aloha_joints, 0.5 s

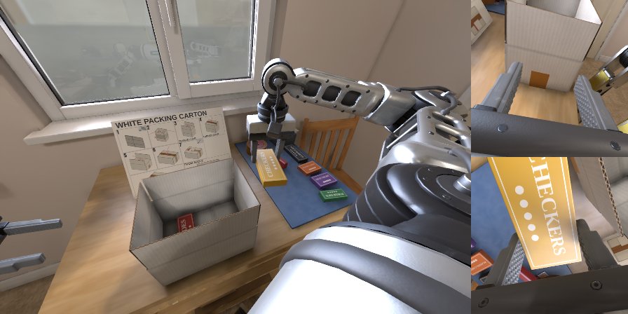R joints 90 88 -76 126 -82 101 -105, 311 -358 237, 0 -1 -100, 59 81 0, 57. L joints 47 33 -34 70 123 -98 -82, 456 125 199, -34 -90 -26, -93 36 0, 60. Torso joints 389. Base. Head -42 38. Camera 104 -58 515, 59 -53 -62, -67 -74 0
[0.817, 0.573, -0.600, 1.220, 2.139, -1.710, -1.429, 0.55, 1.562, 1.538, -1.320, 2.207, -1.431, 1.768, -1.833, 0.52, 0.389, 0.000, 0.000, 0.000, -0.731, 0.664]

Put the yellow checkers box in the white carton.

[0.818, 0.574, -0.600, 1.221, 2.140, -1.710, -1.427, 0.55, 1.664, 1.132, -1.357, 2.151, -1.370, 1.796, -1.722, 0.43, 0.388, 0.000, 0.000, 0.000, -0.730, 0.664]
